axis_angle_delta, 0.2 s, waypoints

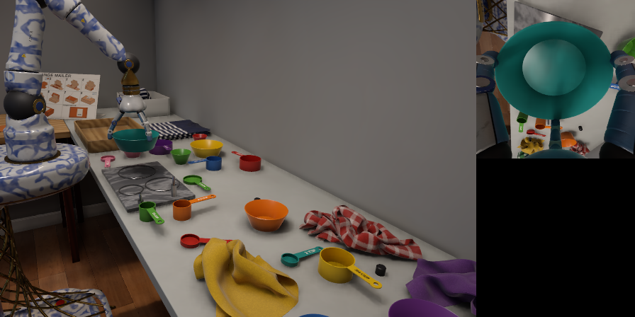R 388 -33 165, 4 -3 -100, 97 -25 5, 142, tips 0 -88 142, 77 43 143, -77 44 142. Base. Camera 59 -1240 503, 51 79 -33, 85 -53 4

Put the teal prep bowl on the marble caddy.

position: 0.0 0.0 -1.4; thumb: 0.0 0.7 0.3; index: -1.1 -0.6 0.5; middle: 1.2 -0.6 0.5
base: 0.0 0.0 0.0
